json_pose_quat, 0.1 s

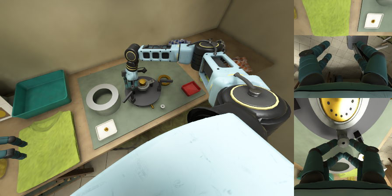R 503 -173 130, -2 25 -97, -98 16 7, 23, tips 18 -18 131, 19 21 132, -19 7 127, -19 -7 127. L 347 295 313, 0 -3 -100, -11 -99 3, 62, tips 19 39 131, 19 -39 131, -19 -39 131, -19 39 131. Base. Head -34 59. Camera 111 -37 664, 42 -29 -86, -56 -83 0
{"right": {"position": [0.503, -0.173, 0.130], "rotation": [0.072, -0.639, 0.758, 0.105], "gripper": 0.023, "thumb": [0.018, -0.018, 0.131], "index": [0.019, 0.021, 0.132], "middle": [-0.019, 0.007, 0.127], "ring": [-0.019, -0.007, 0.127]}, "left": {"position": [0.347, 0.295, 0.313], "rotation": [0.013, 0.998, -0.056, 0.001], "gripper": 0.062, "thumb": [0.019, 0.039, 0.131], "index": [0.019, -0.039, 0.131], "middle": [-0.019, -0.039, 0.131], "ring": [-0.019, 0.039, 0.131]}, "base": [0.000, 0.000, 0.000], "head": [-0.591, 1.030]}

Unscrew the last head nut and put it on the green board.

{"right": {"position": [0.510, -0.178, 0.129], "rotation": [0.084, -0.403, 0.909, 0.067], "gripper": 0.029, "thumb": [0.018, -0.022, 0.131], "index": [0.019, 0.025, 0.132], "middle": [-0.019, 0.010, 0.127], "ring": [-0.019, -0.011, 0.127]}, "left": {"position": [0.346, 0.294, 0.313], "index": [0.019, -0.038, 0.131], "middle": [-0.019, -0.038, 0.131]}}
